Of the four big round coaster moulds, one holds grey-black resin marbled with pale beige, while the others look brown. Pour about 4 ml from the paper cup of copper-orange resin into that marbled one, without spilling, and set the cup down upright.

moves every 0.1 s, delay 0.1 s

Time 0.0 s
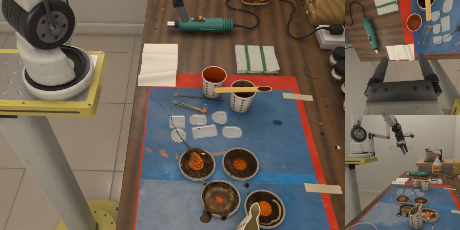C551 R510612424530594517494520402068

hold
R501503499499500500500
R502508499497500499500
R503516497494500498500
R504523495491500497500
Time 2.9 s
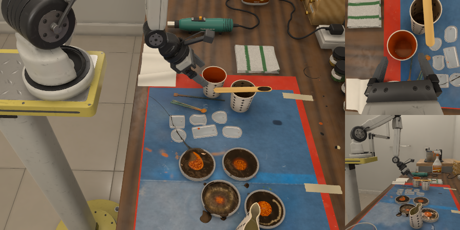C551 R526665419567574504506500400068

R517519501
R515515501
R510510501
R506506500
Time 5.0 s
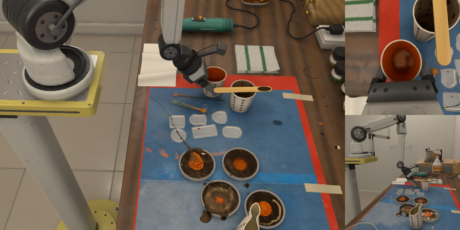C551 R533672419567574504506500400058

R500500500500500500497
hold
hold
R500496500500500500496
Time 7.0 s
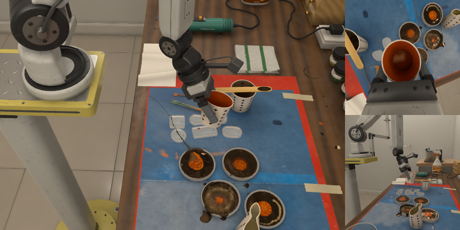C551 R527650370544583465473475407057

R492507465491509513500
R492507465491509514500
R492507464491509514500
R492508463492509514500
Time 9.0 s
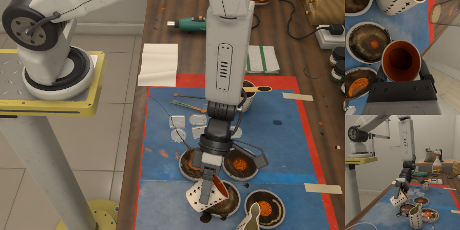C551 R519664327480572433480430431057

R500502501493500517500
R501501501494500517500
R502500501494500517500
R502499500495500512500
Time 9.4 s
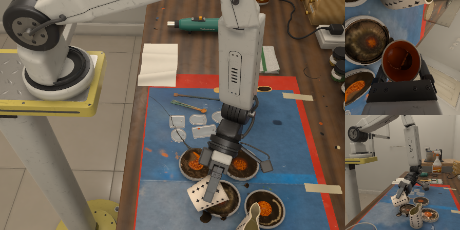C551 R519664327463558427499421438057

R501498500497500507500
hold
hold
hold
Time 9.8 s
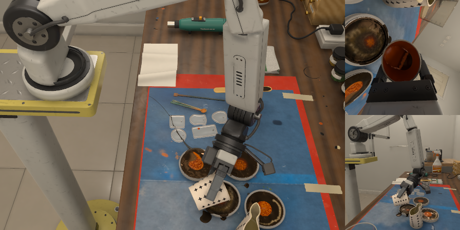C551 R520664327460553426504420440057

hold
hold
hold
hold
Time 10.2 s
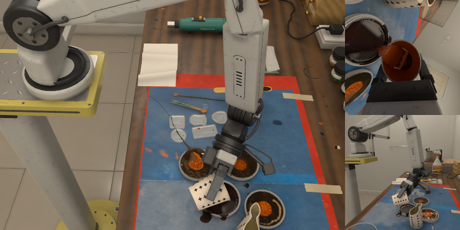C551 R520664327460554426504420440057

hold
hold
hold
hold
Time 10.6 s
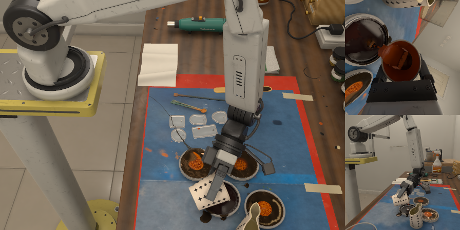C551 R520664327460554426504420440057

hold
hold
hold
R500501500502500496500
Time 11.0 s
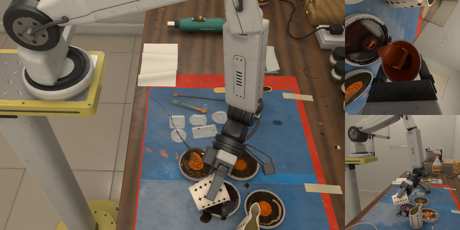C551 R520664327460554426504420440057

R499502500504500491500
R498501499505500487500
R498500499505500485500
R499499499506500484500
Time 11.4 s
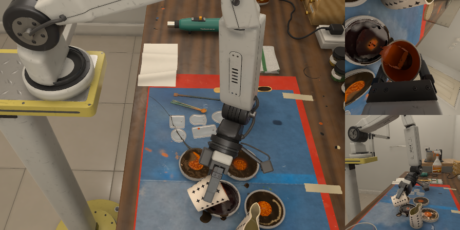C551 R519664327470564430491425435057

R499498500507500484500
R500498500506500484500
R500498500506500483500
R500498500506500483500
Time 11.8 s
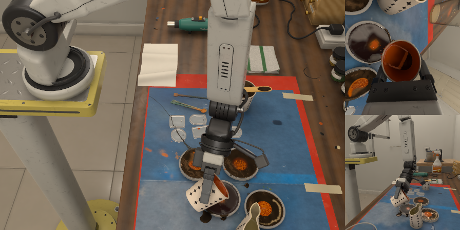C551 R519664327487576436473435428057

R501498501506500485500
R501499501505500488500
R501500500503500492500
R500500500501500496500
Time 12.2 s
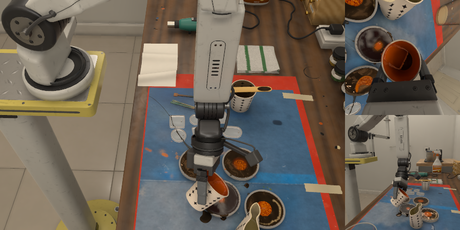C551 R519663327501581442463447424057

hold
hold
R500500500500500500500
hold
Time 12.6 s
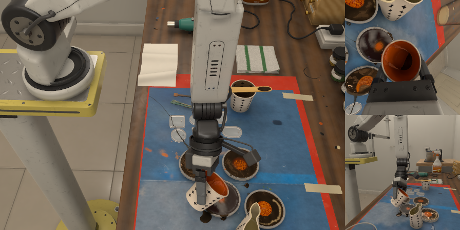C551 R519663327502582442462447424057

hold
hold
hold
hold
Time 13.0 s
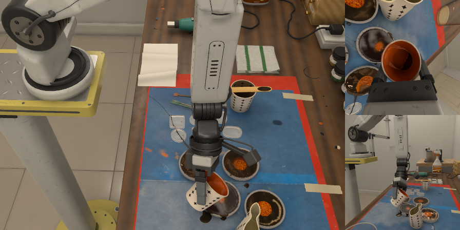C551 R519663327502582442462447424057

hold
hold
hold
hold
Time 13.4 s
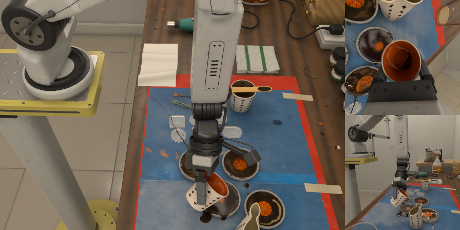C551 R519663327502582442462447424057

hold
hold
hold
hold
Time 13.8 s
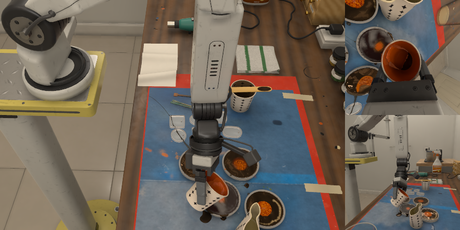C551 R519663327502582442462447424057

R501497502
R501493506
R502490515501499498500
R503488525502498497500
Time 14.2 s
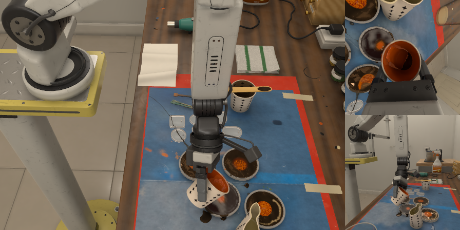C551 R520661330504582443462448423057

R505486535503496494500
R507486543504494491500
R508487546505492488500
R509489546507491487500
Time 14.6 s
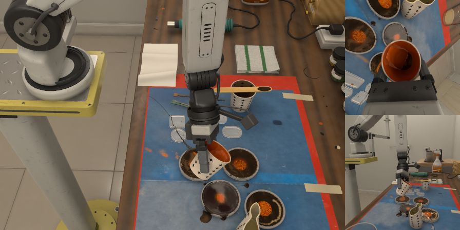C551 R522655347518583448463457418057

R509490544508490487500
R509491542508490487500
R509492541509490487500
R509493541509489487500
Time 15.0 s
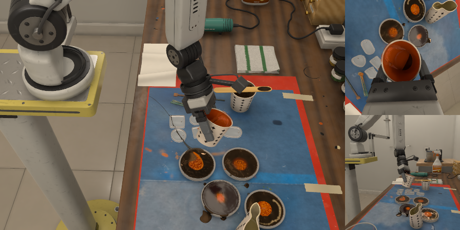C551 R526651366541583462469474409057

R508493542509489488500
R508492544510488489500
R508493547510488490500
R508494551509487491500
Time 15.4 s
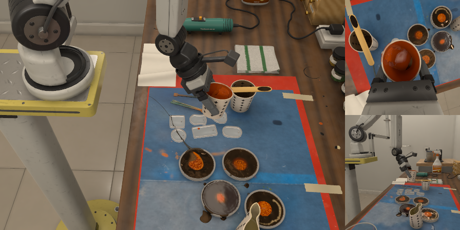C551 R529648385559579482483491402057

R507497554507487493500
R506500554505488495500
R505508552503489498500
R504518548502491500500
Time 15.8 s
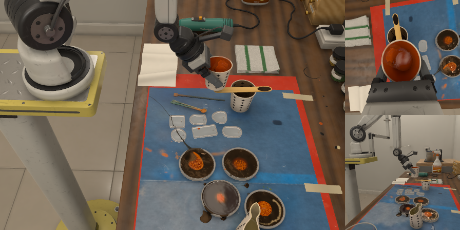C551 R532648407567574500500500400057

R503532536501494500500
R502542523500496500500
R500543511
R500537504
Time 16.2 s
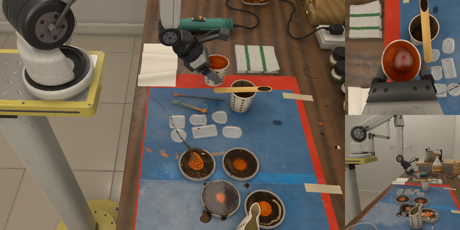C551 R533664419566575504507500400057

R500526501
R500516500
R500508500
hold
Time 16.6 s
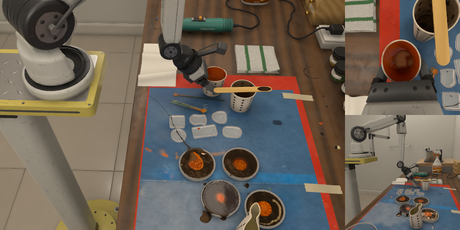C551 R533672419566575505507500400057

hold
hold
hold
hold
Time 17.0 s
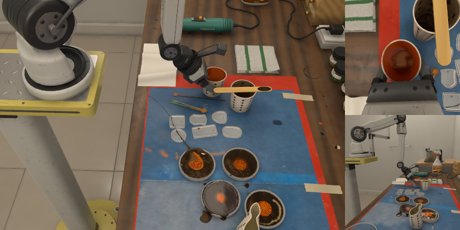C551 R533672419566575505507500400057

hold
R500500500500500500511
hold
hold
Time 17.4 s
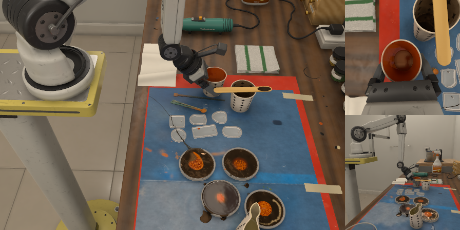C551 R533672419566575505507500400068

hold
R498499500
R495496500
R490490499
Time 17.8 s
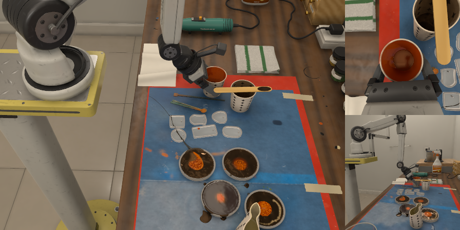C551 R532671419566575505507500400068

R485484499
R482476499
R481468499
R483463499
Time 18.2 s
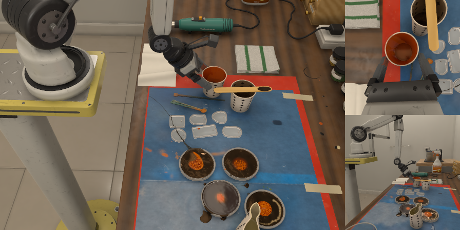C551 R525661418566575505507500400068

R487462499
R492469499
R495479499
R497488500
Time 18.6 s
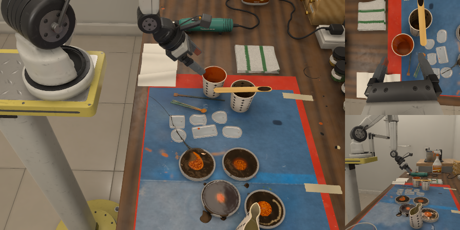C551 R520648418566575505507500400068

hold
hold
hold
hold
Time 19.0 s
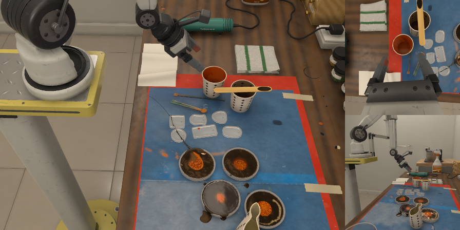C551 R520647418566575505507500400068

hold
hold
hold
hold
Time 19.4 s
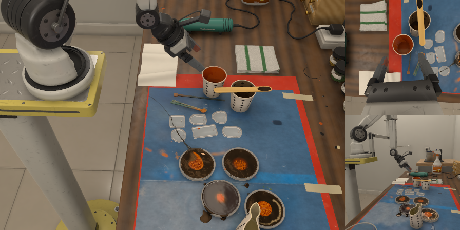C551 R520647418566575505507500400068

hold
hold
hold
hold
